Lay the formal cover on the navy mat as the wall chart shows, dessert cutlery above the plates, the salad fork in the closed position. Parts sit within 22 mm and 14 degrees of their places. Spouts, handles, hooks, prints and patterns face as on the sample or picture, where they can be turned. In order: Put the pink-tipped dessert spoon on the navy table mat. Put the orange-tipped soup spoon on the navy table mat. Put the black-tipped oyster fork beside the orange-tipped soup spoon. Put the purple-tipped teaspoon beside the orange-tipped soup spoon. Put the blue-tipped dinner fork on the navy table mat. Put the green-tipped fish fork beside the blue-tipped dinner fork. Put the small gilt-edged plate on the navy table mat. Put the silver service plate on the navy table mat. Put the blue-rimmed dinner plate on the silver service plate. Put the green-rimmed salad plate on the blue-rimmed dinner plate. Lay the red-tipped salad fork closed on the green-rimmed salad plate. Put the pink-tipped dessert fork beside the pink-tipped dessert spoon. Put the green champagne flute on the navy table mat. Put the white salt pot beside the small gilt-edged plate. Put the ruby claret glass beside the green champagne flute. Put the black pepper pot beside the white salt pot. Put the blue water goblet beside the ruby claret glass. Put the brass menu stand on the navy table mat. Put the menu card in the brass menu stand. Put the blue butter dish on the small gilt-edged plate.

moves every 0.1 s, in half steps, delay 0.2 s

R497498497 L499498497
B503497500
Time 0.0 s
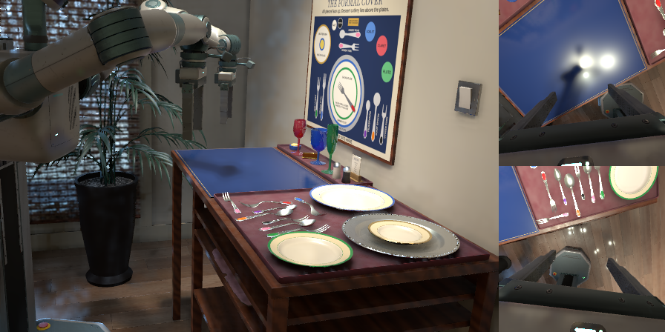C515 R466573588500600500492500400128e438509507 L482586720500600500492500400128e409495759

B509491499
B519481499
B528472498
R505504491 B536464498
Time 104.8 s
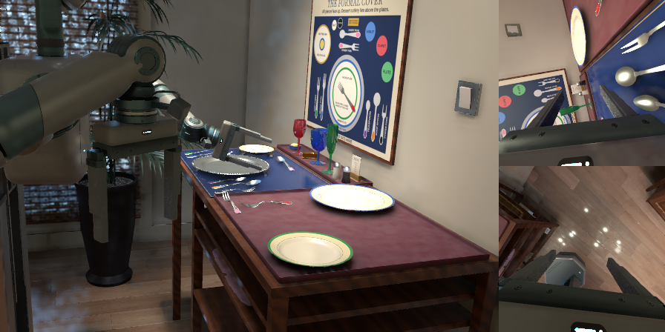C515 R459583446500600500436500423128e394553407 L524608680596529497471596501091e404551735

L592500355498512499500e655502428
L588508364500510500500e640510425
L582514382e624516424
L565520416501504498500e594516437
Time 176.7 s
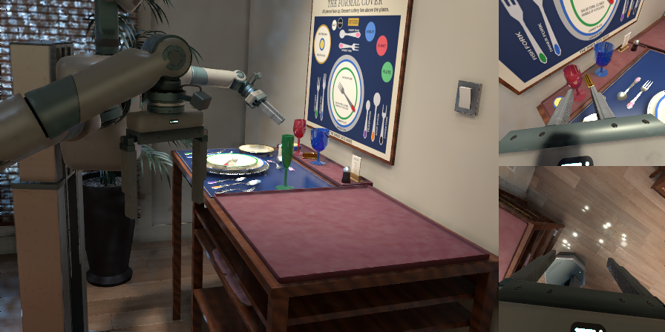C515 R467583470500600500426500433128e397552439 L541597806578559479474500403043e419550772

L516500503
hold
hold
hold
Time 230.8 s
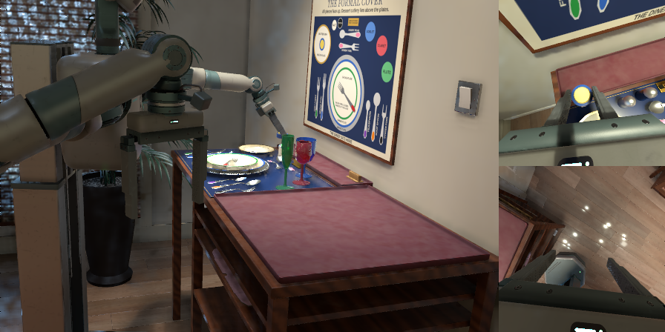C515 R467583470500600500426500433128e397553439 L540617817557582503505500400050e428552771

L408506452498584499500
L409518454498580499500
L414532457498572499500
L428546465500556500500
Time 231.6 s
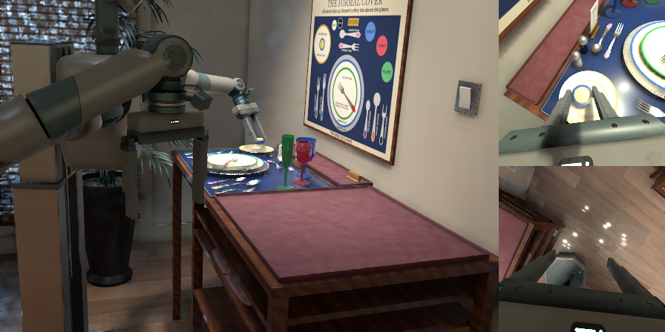C515 R467583470500600500426500433128e397553439 L515625805544582463435500424050e426556771

hold
hold
L498500499
hold
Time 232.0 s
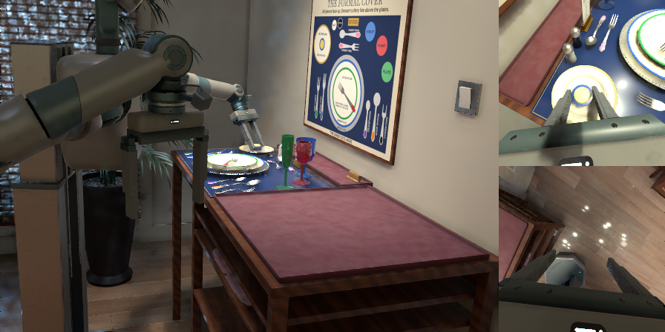C515 R467583470500600500426500433128e397553439 L514630804543582462433500426050e427557771

hold
hold
L499498497500500500514
hold
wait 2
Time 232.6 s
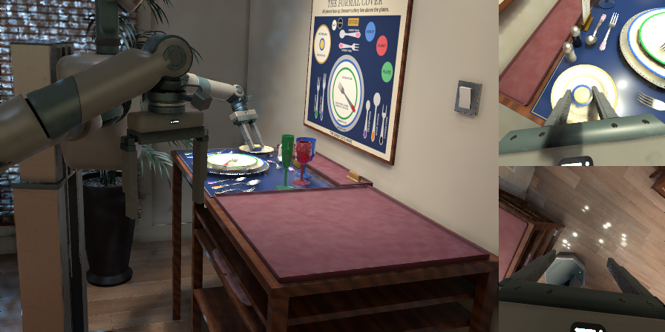C515 R467583470500600500426500433128e397553439 L514630804543582462433500426064e427557771

hold
hold
hold
hold
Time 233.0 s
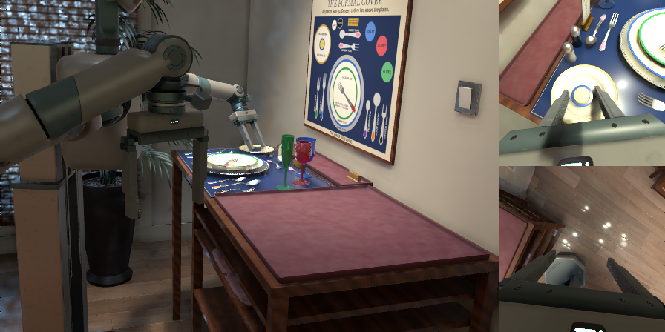C515 R467583470500600500426500433128e397553439 L514630804543582462433500426064e427557771

L495490502
L491476505
L483448508
L475414506
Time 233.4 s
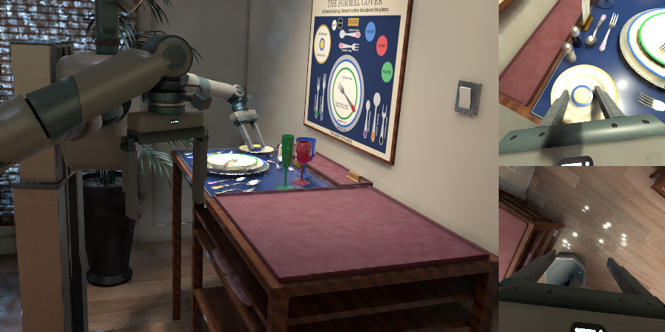C515 R467583470500600500426500433128e397553439 L514630804542582462433500426064e427557771

L469380497
L467352476
L467336452
L467332432
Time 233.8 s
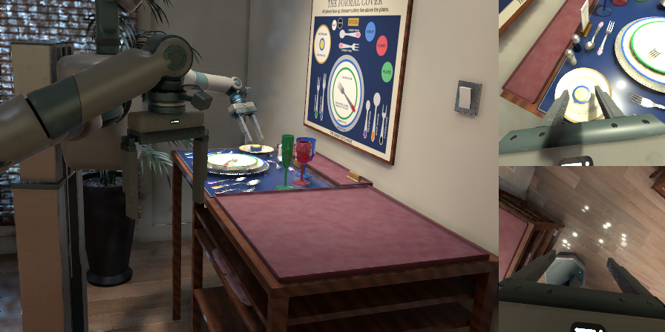C515 R467583470500600500426500433128e397553439 L510616805543582462433500425064e419551772

L463342413e413474502
Re502500501 L454358393e406480499
L442382372e397492495
L428404358e387492488
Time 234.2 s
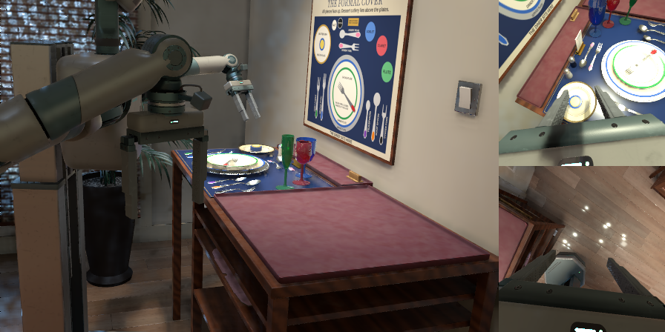C515 R467583470500600500426500433128e397553439 L505591794543582462434500425064e405545773

L421434350
L418456353
L427476370
L444486400
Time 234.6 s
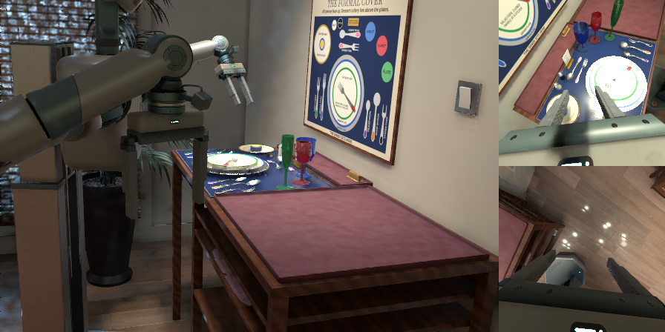C515 R467583470500600500426500433128e397553439 L496577776543582463434501425064e391544771

L463494432
hold
hold
hold
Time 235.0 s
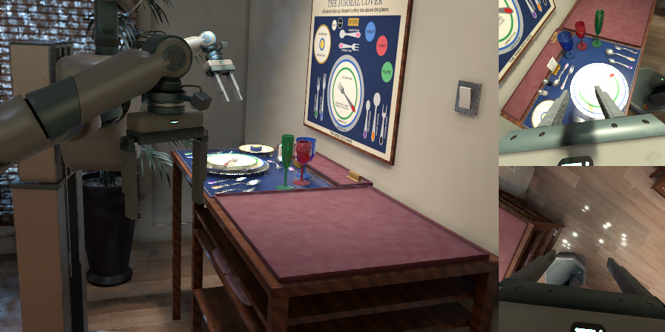C515 R467583470500600500426500433128e397552439 L486574758543582463434501425064e377543768

hold
hold
hold
hold
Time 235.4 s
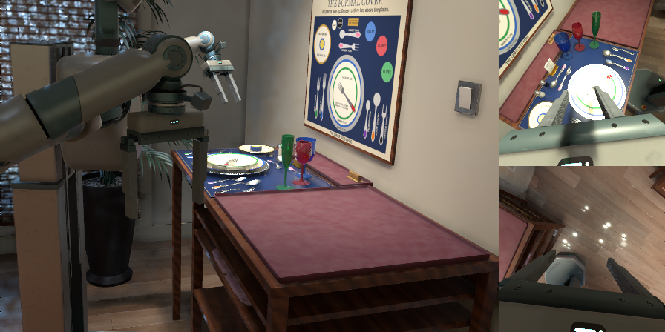C515 R467583470500600500426500433128e397553439 L486574757543582462433500425064e377543768

hold
hold
hold
hold
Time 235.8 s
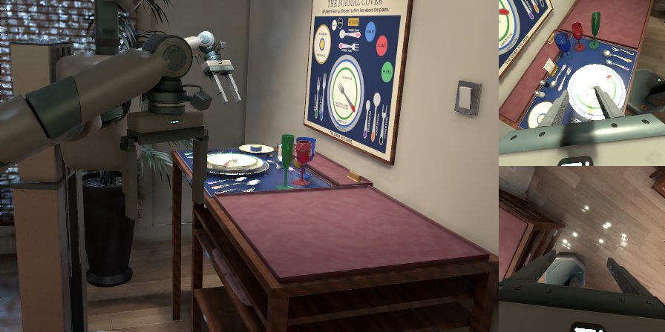C515 R467583470500600500426500433128e397553439 L486574757543582462433500426064e377543768

hold
hold
hold
hold
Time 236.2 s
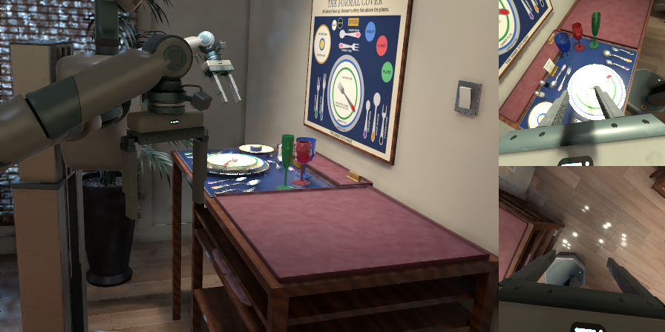C515 R467583470500600500426500433128e397553439 L486574757543582462433500426064e377543768

done
